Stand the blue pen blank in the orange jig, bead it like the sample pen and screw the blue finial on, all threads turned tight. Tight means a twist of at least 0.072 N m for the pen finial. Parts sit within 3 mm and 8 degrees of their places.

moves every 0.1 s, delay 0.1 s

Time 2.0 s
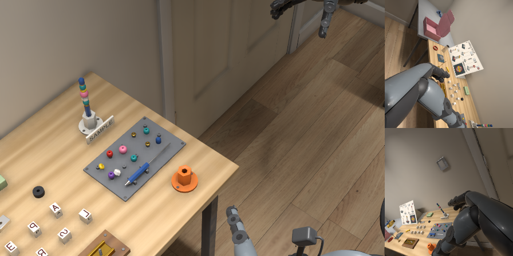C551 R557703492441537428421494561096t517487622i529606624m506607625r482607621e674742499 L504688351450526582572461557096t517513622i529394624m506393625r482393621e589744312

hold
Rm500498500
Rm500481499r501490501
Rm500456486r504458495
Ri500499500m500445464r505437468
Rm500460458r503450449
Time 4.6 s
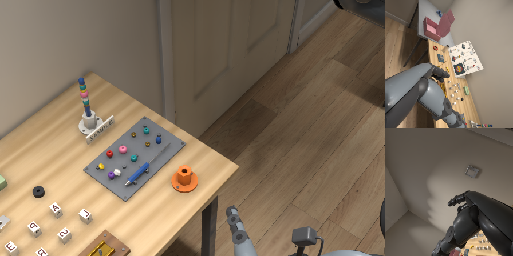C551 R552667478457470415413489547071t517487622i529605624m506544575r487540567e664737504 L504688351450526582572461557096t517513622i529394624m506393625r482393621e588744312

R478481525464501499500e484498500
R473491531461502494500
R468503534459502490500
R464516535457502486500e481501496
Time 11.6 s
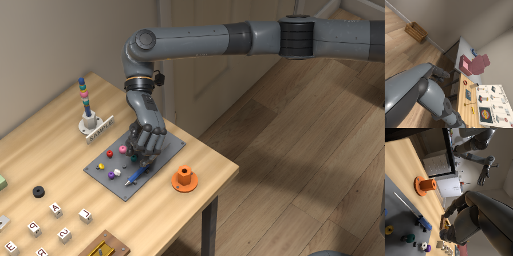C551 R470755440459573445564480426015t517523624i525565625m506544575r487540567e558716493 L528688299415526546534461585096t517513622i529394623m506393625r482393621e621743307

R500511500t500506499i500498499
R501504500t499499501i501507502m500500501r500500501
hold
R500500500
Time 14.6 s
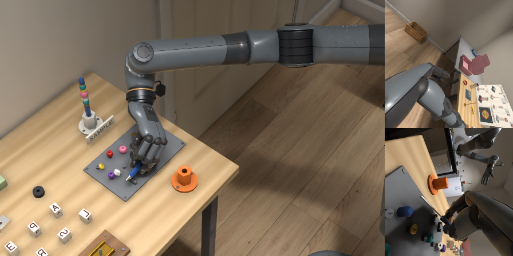C551 R471762440460574446563479425000t515536623i524556624m506544568r487541560e558719491 L528688299415526546534461585096t517513622i529394623m506393625r482393621e621744307

R503481499501511485500t506516495m500500497r500501498
R503483499501511484500
R504485499501511484500
R505487498501511485500m500501499r500501499
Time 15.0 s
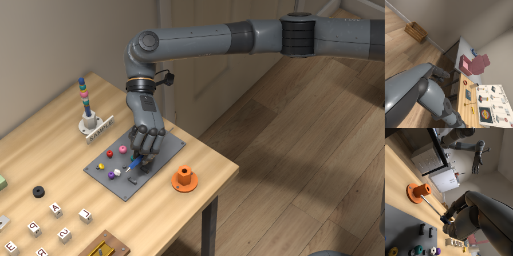C551 R472754440469582452545469416000t515536623i524556624m506544565r487542557e559716495 L528688299415526546534461585096t517513622i529394623m506393625r482393621e621744307

R505490498501511485500
R506492499501511484500
R506493499502511484500
R506494499502511484500
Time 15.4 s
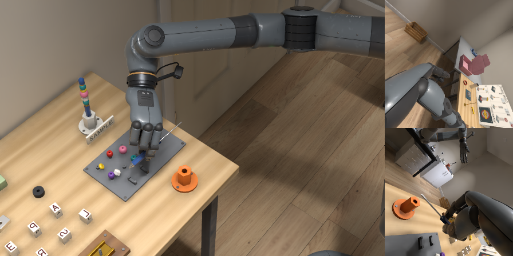C551 R475750439481589458522462410000t516536623i524556624m506545564r486543556e561714498 L528688299415526546534461585096t517513622i529394623m506393625r482393621e621744307

R506495498501511485500
R507496499501511485500
R508498499501511484500
R507498499501511484500e503493507
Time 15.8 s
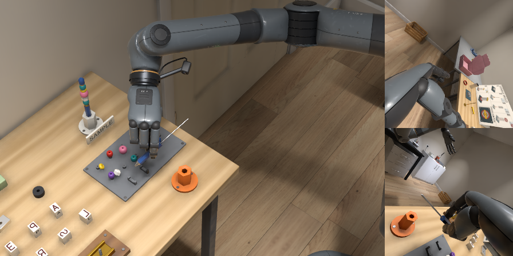C551 R478748439496592462498462407000t516536623i524556624m506545564r486543556e562713501 L528688299415526546534461585096t517513622i529394623m506393625r482393621e621744307

R507499499502511485500
R507498499502511485500
R508499499501511484500
R507499499501511484500
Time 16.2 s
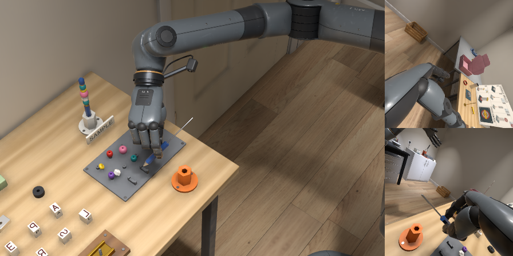C551 R482747439512592464475468409000t516536623i524556624m506545564r486543556e563710504 L528688299415526546534461585096t517513622i529394623m506393625r482393621e621744307

R507499500502511485500
R508499499502511485500
R508499499501511485500
R507499500501511484500
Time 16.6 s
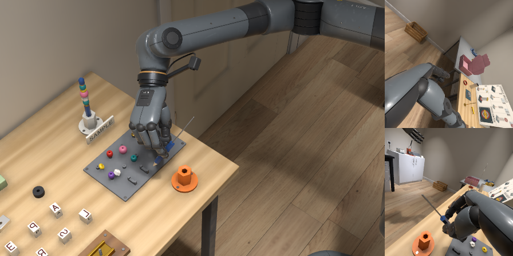C551 R486747438527589463454478414000t516536623i524556624m506545564r486543556e565709507 L528688299415526546534461585096t517513622i529394623m506393625r482393621e621744307

R507500500501511484500
R508500499502511485500e503493506
R508500499502511485500e504490507
R508499500502511484500
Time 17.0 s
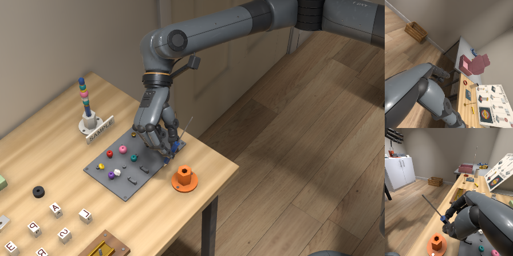C551 R489747438541581459437493423000t516536623i524556624m506545564r486543556e566707509 L528688299415526546534461585096t517513622i529394623m506393625r482393621e621744307

R508500500501511484500
R507500500501510486500
R506500500501508488500
R504499500501506492500t506517494
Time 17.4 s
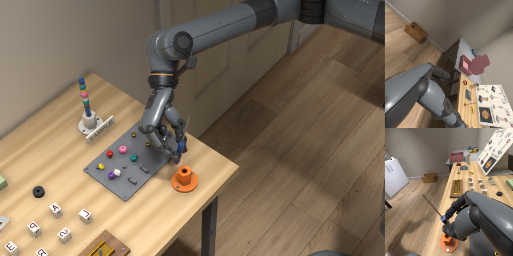C551 R493746437551572453425510434000t516536623i524556624m506545564r486543556e568704511 L528688299415526546534461585096t517513622i529394623m506393625r482393621e621744307

hold
R501500500
hold
hold
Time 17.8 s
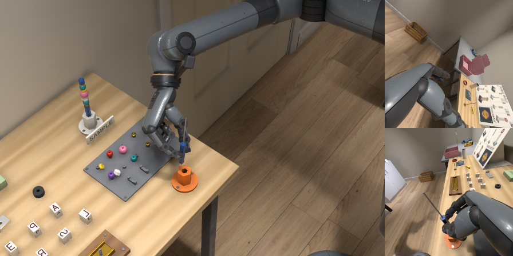C551 R494746437554568451423516438000t517536623i524556624m506545564r486543556e568703512 L528688299415526546534461585096t517513622i529394623m506393625r482393621e621744307

R501505500501500496500
R502509499503500493500
R501511498503500494500
R500512499502500497500
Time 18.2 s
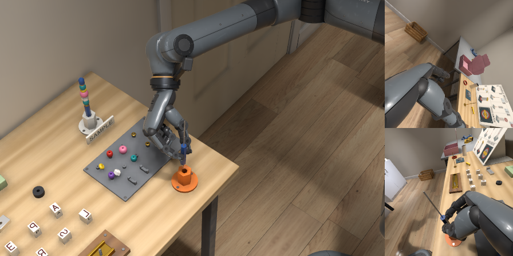C551 R495748437557566452424521439000t517536623i524556624m506545564r486543556e567703511 L528688299415526546534461585096t517513622i529394623m506393625r482393621e621744307

R501513500
R501513500500500499500
R500513500
R500514500
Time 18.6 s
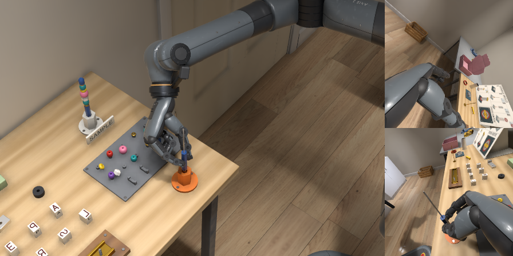C551 R495753437559565453425525439000t517536623i524556624m506545564r486543556e566705509 L528688299415526546534461585096t517513622i529394623m506393625r482393621e621744307

R500514500
R501516501
R500510501
hold
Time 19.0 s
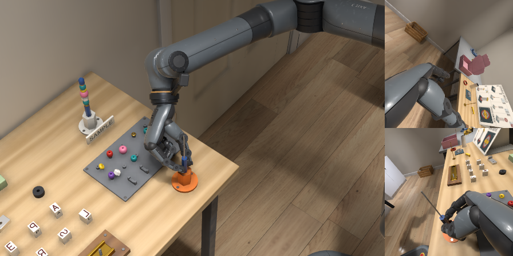C551 R495759437560565453425525439000t518535623i524556624m506545564r486543556e566708508 L528688299415526546534461585096t517513622i529394623m506393625r482393621e621744307

hold
Rt503518494i499485494
Rt502517494
Rt502511496i500494498
Rt500493502i501515504m500500503r500499502
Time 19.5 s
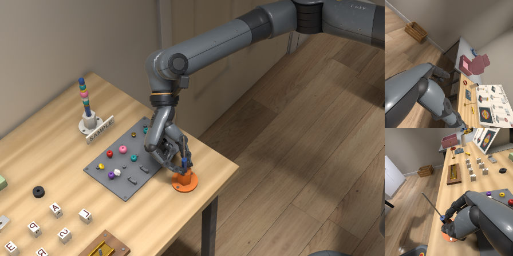C551 R495760437560565453425525439000t518535623i524556624m506545564r486543556e566709508 L528688299415526546534461585096t517513622i529394623m506393625r482393621e621744307

Rt499469503i502530504m500499507r500499505
Rt498462501i504543500m500499509r500497507
Rt500464496i503529497m500499508r500498507
Rt501478495i502519495m500500505r500499505
